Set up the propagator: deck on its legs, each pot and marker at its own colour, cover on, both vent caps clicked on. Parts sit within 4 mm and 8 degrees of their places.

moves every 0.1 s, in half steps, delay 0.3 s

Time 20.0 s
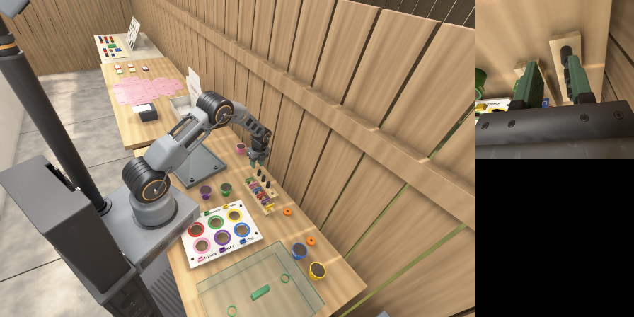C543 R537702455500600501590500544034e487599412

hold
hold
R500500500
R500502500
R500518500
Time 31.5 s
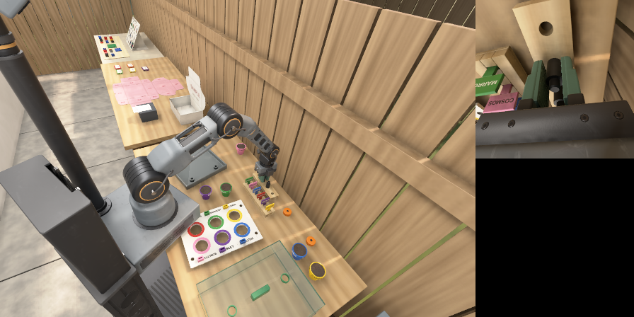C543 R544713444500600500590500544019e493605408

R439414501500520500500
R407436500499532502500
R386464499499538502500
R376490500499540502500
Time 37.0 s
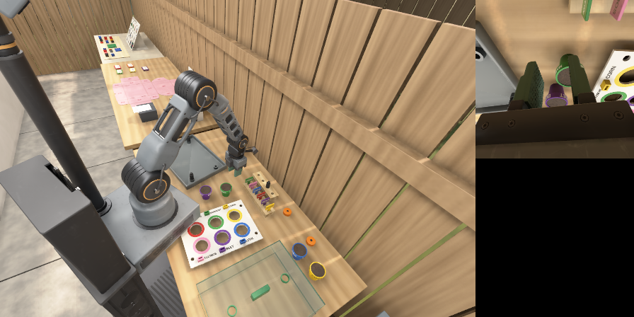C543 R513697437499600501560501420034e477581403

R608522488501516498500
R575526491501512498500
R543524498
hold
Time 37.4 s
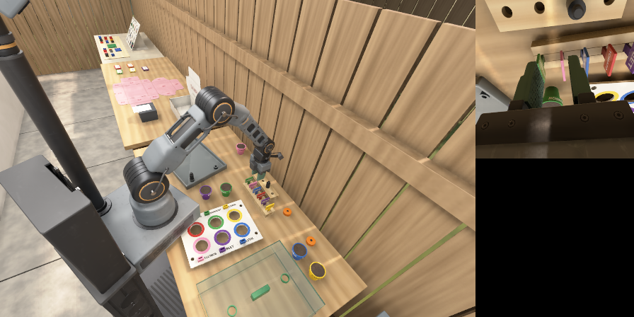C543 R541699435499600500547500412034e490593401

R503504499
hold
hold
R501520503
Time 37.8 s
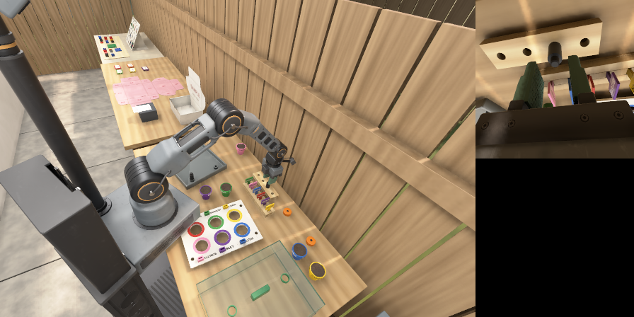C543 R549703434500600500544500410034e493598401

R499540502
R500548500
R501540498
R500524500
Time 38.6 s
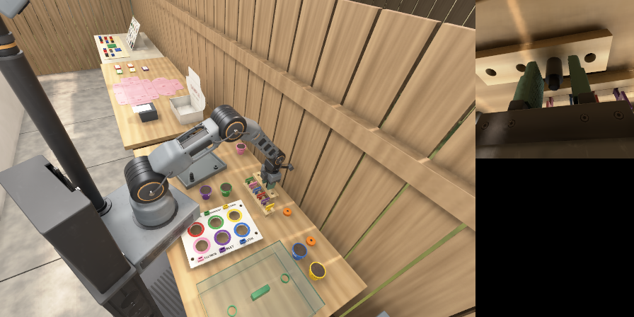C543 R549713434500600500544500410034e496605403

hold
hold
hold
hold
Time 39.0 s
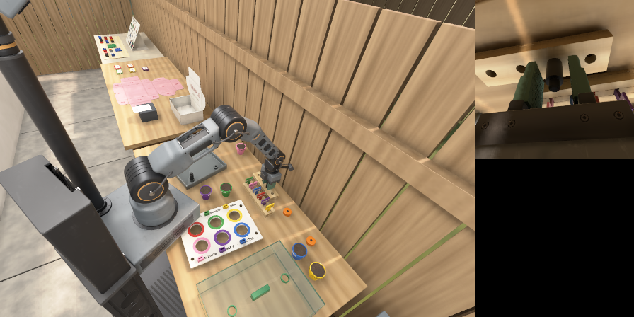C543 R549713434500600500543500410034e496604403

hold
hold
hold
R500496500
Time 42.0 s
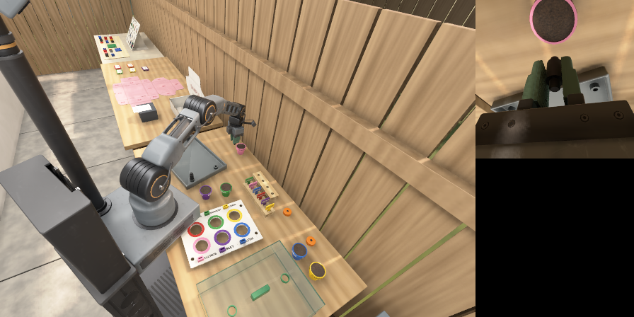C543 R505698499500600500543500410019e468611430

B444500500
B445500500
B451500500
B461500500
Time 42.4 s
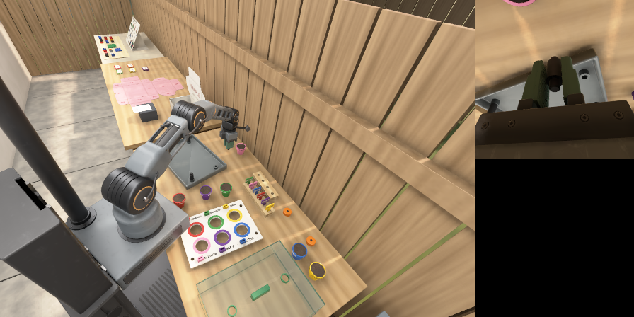C543 R493697483500600500543500410019e455611413

B474500500
hold
hold
hold
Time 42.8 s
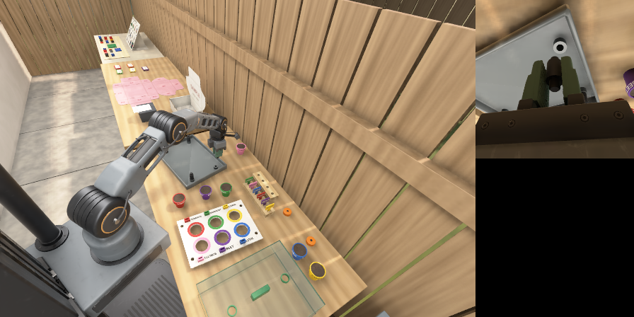C543 R481697467500600501543501410019e445611399

hold
hold
hold
hold
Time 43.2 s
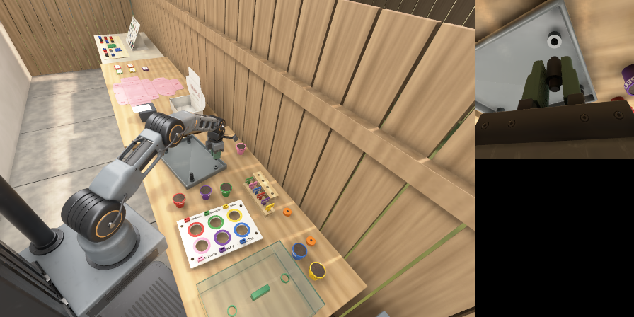C543 R481698467500600500543500410019e445611399

hold
R500514500
R500528500
R500536500
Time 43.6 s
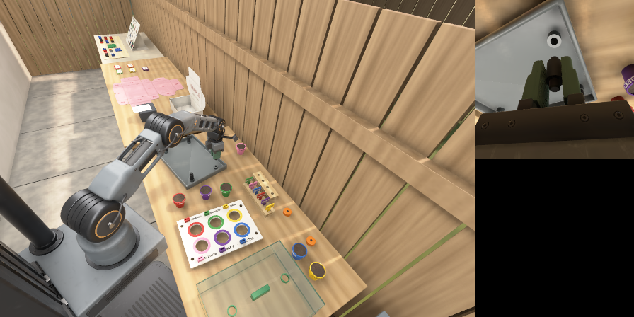C543 R481697467500600500543500410019e445611399

R502538501
R502534501
R500528500
R500516500
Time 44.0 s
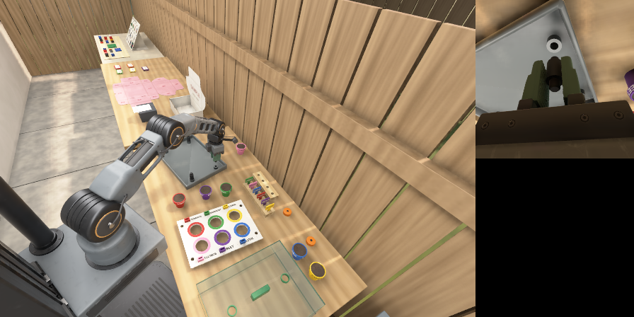C543 R481704467500600500543500410019e445616400

hold
hold
hold
hold
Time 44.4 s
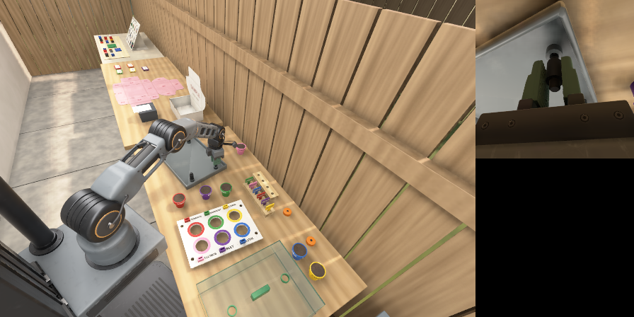C543 R481709467500600500543500410019e446619401

R500502500
R500506500
R500510500
R500510500
R500510500
R500512500
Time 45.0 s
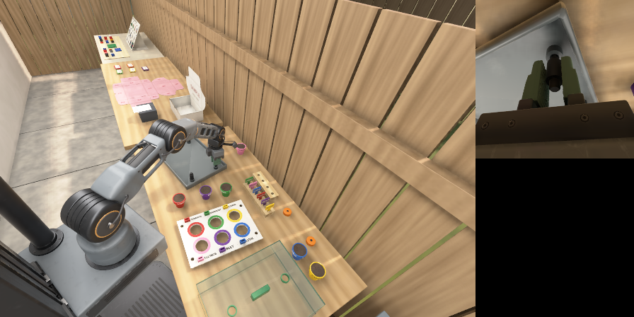C543 R481709467500600500543500410019e446619401

R500510500
R500506500
hold
hold
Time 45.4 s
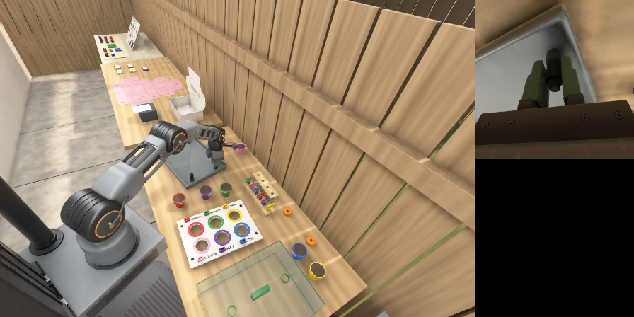C543 R481712467500600500543500410019e446621401

hold
R500500500500500500540
R500500500500500500540
R500500500500500500540
R500500500500500500540
R500500500500500500540
R500500500500500500539
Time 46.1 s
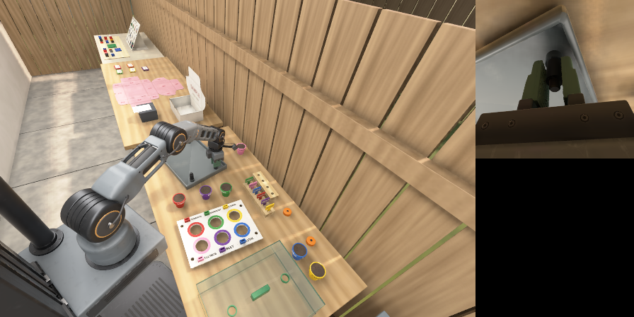C543 R481712467500600500543500410019e446621401

hold
hold
hold
hold
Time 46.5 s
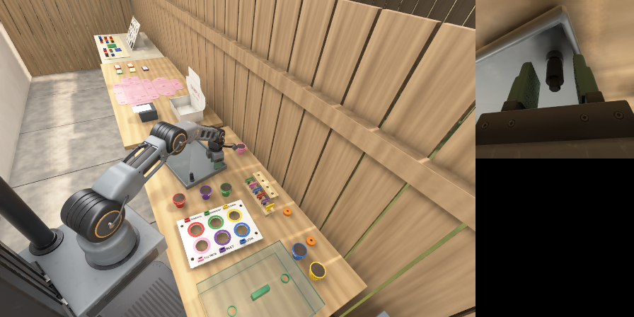C543 R481713467500600500543500410054e446621401

R500484500
R500458500
R501440487
R502440462
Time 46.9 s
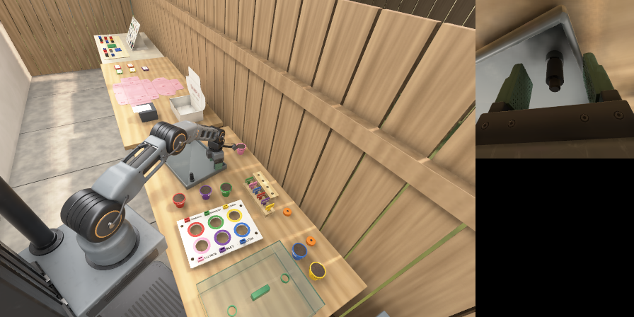C543 R481711467500600500543500410066e446620401

R506450431
R509470400
R511488381
R511502373
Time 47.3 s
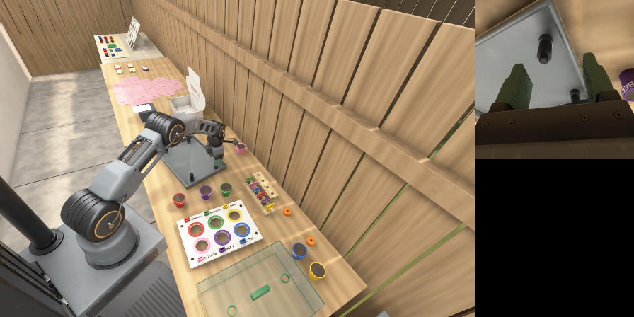C543 R482699459500600501543501410066e446605396

R512510372
R512516372
R511518373
R511520373498502499500
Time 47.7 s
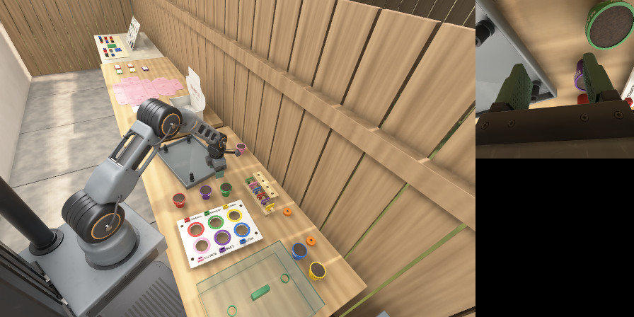C543 R485699432500600501543501410066e448589383

R511520373
R512520374
R511518376
R510518378
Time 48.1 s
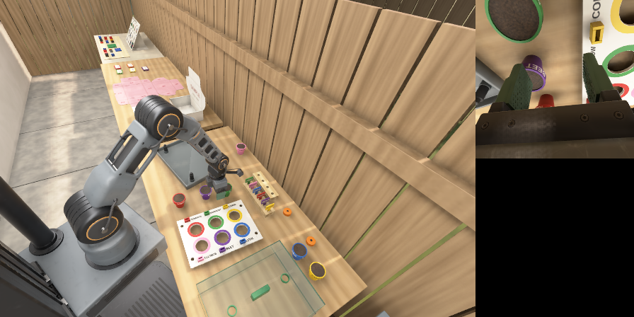C543 R488703404501600501543500409066e452583372

R510516394
R508512421
R504508454
R504504481
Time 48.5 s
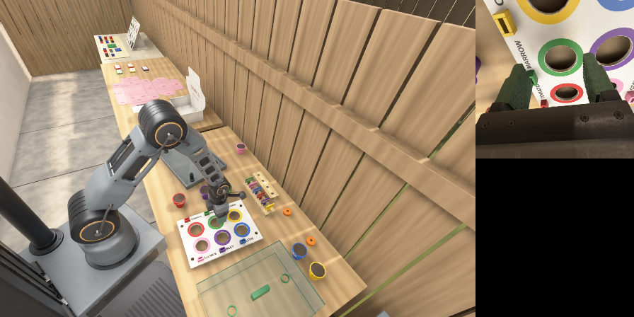C543 R491707378501600501542500409066e458580360

R502502497
R500500500499502502500
hold
R502500501500500500500
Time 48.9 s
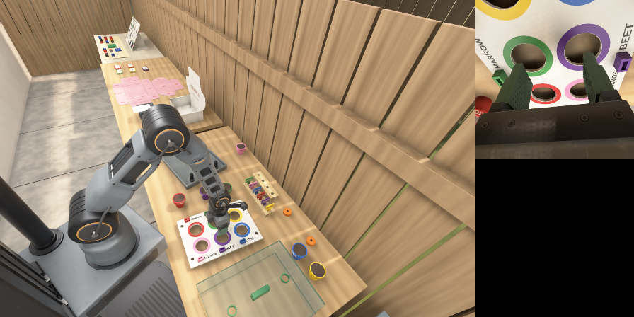C543 R491708372501600500542500409066e460580357

R502512501
R502532501
R502546501
R502548501
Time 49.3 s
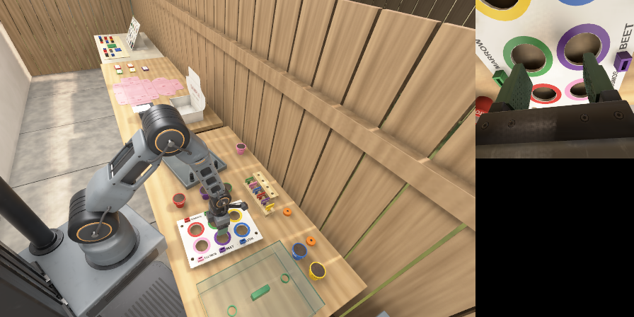C543 R491709372500600500542500409066e460581357

R500534500
R500514500
hold
hold
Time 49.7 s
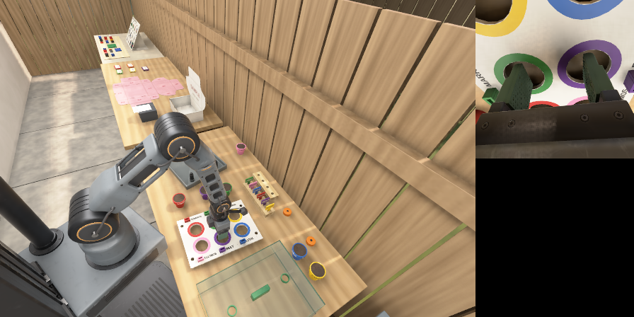C543 R492718372500600500542500409066e466588360

R500500500500500500460
R498500499500500500460
R498500499500500500460
R500500500500500500460
R500500500500500500460
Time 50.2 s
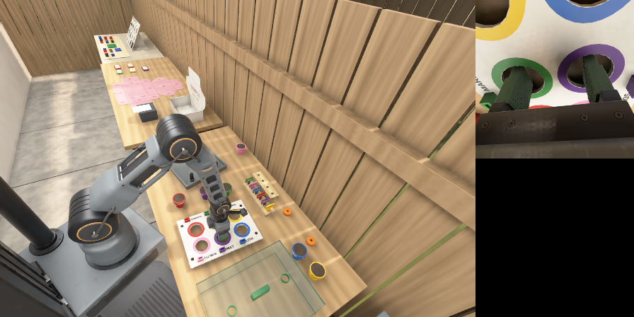C543 R492718372500600500542500409062e466588360

R500500500500500500460
R500500500500500500465
hold
hold
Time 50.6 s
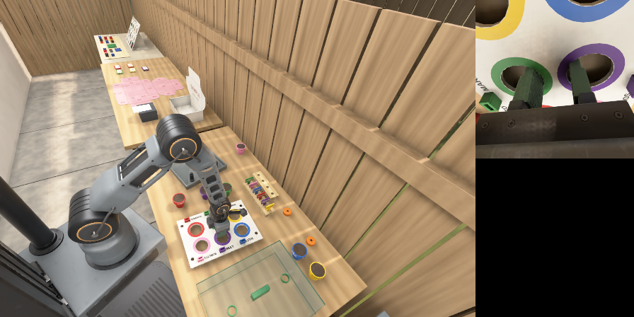C543 R492718372500600500542500409027e466588360

hold
R500488500
R499466502
R496440511500504500500
R489418531500512500500
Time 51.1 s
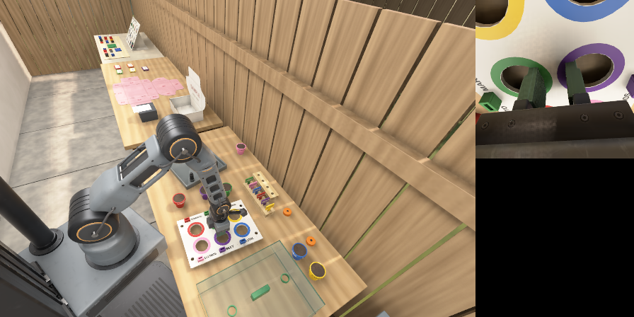C543 R492718372500600500542500409027e466588360

R480418553500518500500
R469434575500524500500
R463454592500530500500
R461472600500534500500
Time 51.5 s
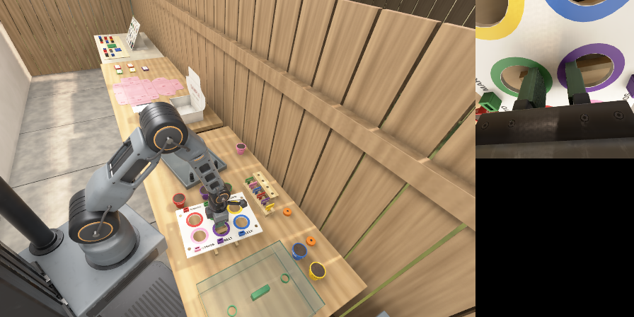C543 R489702379500600500534500406027e455577359

R459486604502534501500
R456498604502534501500
R458504605502534501500
R458506605502534501500
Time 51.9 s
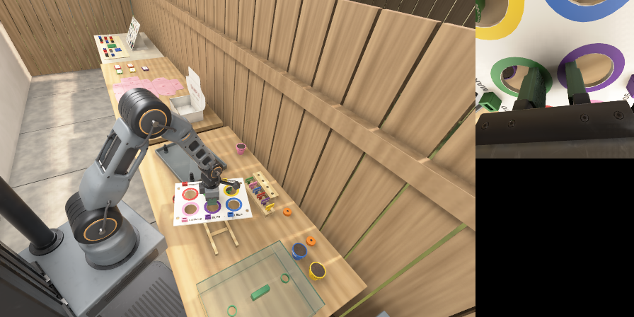C543 R480695399500600500510500401027e445575367

R458506605500536500500
R457508607500536500500
R457508607503534499500
R458508605503534499500
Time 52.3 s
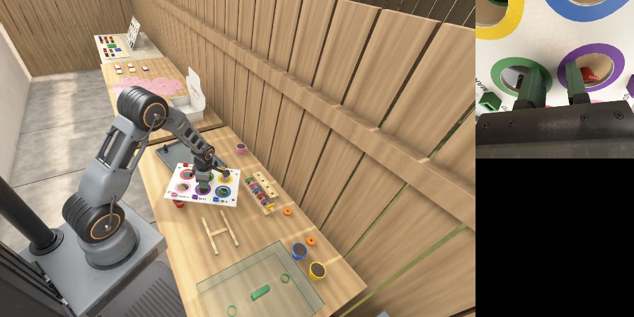C543 R470696422500600500483500401027e440580379

R458506605502536501500
R458508605502536501500
R458508605500534500500
R458508605500534500500
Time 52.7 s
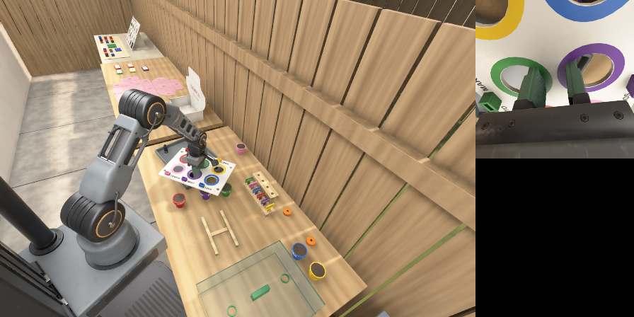C543 R460698445500600500457500410027e435588390

R460510602503534499500
R461514596503532499500
R469518579502526501500
R479522555502518501500
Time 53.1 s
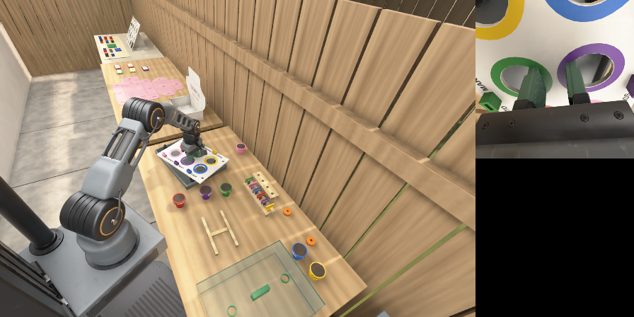C543 R450700468500600500434500424027e430601401

R489518531502510501500
hold
R501500503
hold
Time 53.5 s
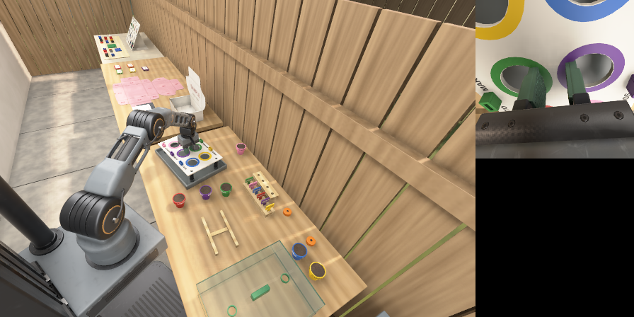C543 R444704480500600500424500435027e427615407

hold
R500502500
R500506500
R499508502
R499508502
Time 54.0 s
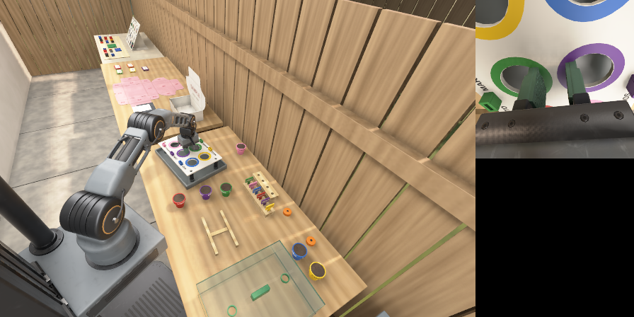C543 R444704481499600500424500435027e427615407

R500508500
R501510498
R501510498
R500510500
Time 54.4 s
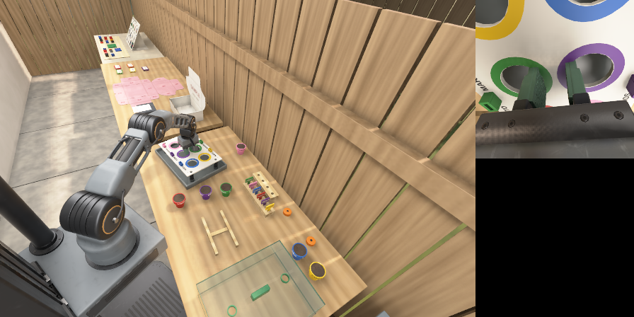C543 R444707481499600500424500435027e427617408

R500508500
hold
hold
hold
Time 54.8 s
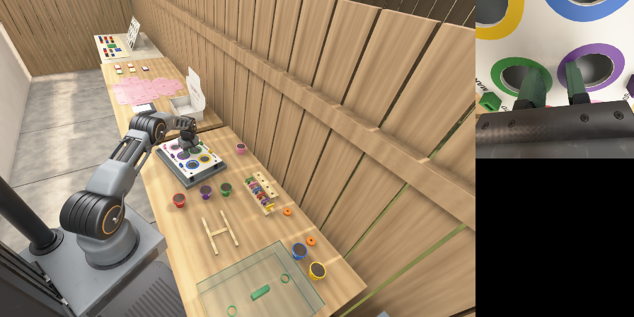C543 R444709481499600500424500435027e427619408

R500500500500500500540
R500500500500500500540
R500500500500500500540
R500500500500500500540
R500500500500500500540
R500500500500500500539
hold
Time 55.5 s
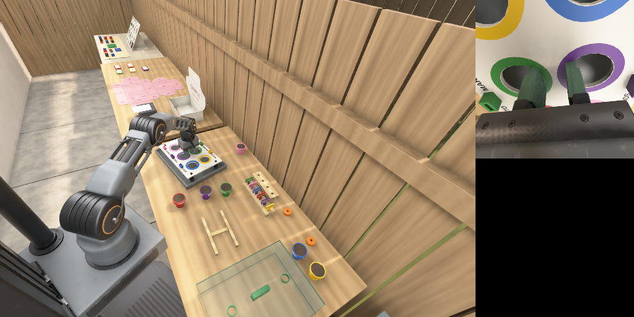C543 R444709481500600500424500435029e427619408

hold
hold
hold
R501486498
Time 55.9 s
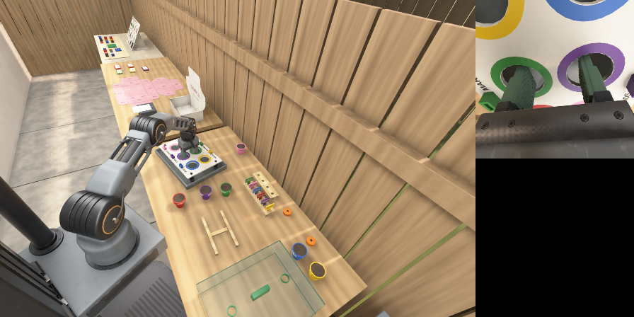C543 R444709481500600500424500435065e427619408

R501458498
R507430485500496500500
R516412461500492500500
R530420431500486500500
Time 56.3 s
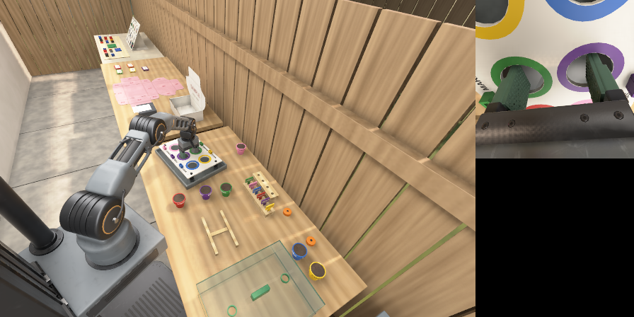C543 R444707481500600500424500435072e427616407

R542446404500480500500
R548476389500478500500
R552500382498476499500
R552516382498476499500
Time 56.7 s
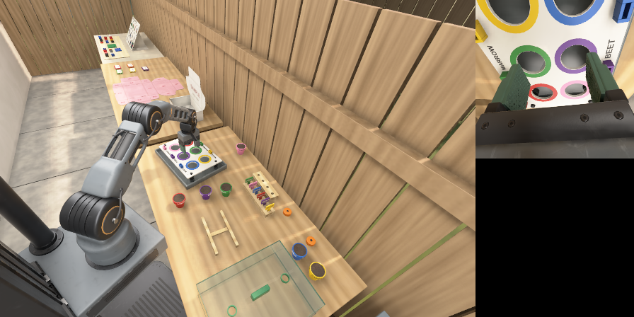C543 R449691470500600501430501429072e429595398

R552522382497476501500
R551526384497476501500
R550530385500476500500
R542534404500480500500
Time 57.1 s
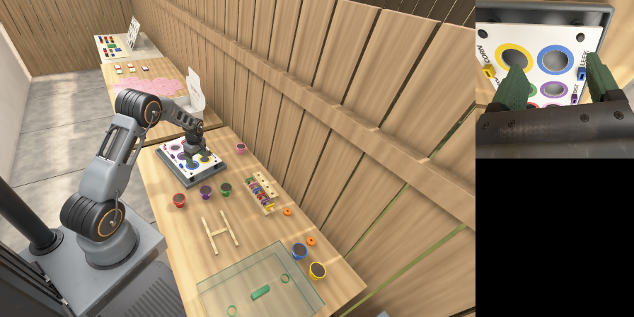C543 R461691445500600501443501418072e435584386

R530534434498486499500
R517526464498492499500
R505512487
hold
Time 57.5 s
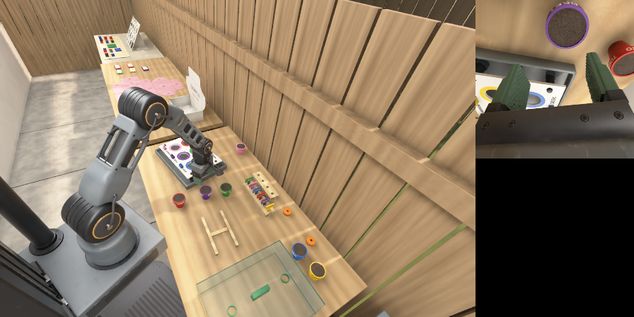C543 R471698422500600501457501410072e442581379

R500500500
hold
R500510500
R500530500
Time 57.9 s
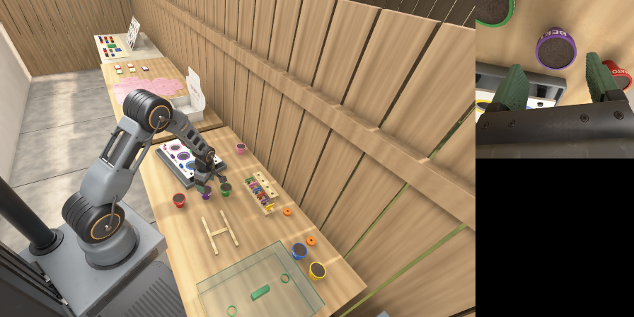C543 R473700419500600500459501409072e443582379

R499546497
R499548497
R499536497
hold
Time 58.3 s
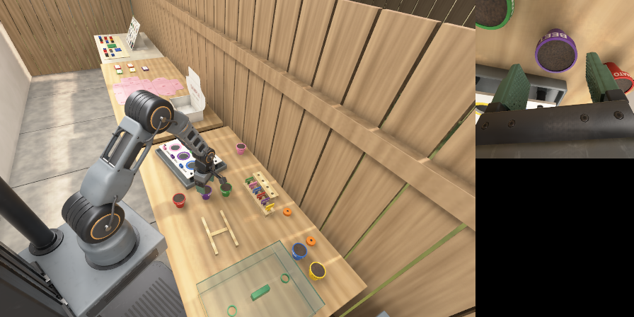C543 R473705419500600500459500409072e445585382

R500502500
R500500500
hold
R500500500500500500480
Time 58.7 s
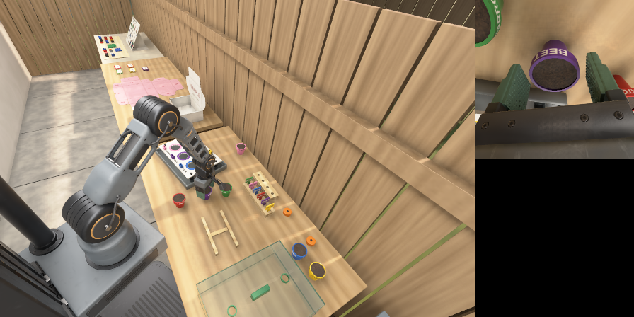C543 R473711419500600500459500409072e447588383

hold
hold
hold
hold
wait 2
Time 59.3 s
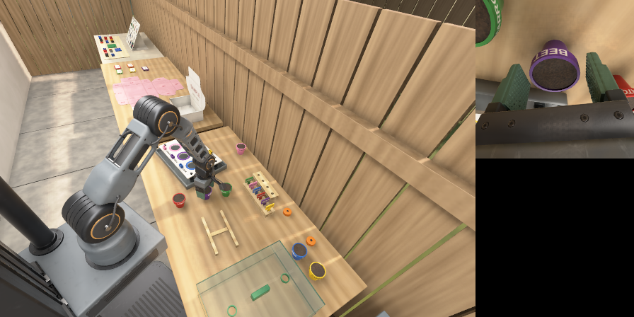C543 R473711419500600500459501409066e447588384

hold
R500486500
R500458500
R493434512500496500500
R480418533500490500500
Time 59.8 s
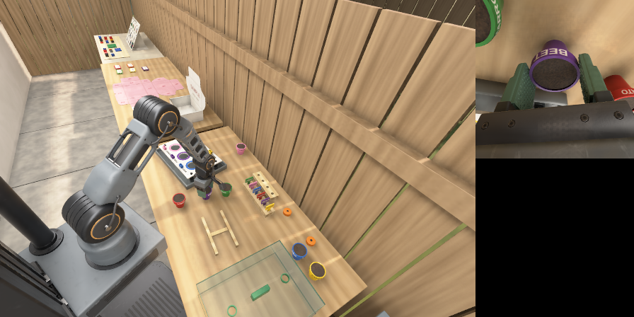C543 R473711419500600500459500409056e446588383

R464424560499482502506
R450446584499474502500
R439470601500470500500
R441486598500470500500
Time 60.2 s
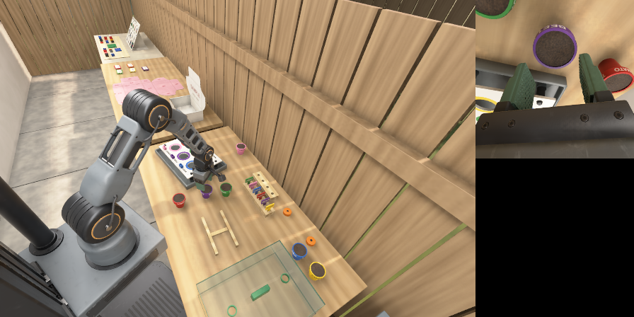C543 R470696424501600501464501407057e439579379

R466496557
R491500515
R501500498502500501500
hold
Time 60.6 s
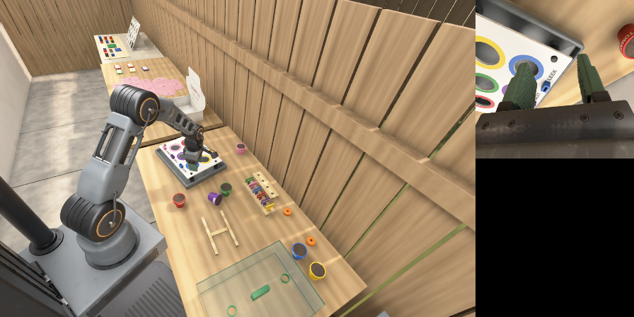C543 R457689444500600500485500401053e432582386

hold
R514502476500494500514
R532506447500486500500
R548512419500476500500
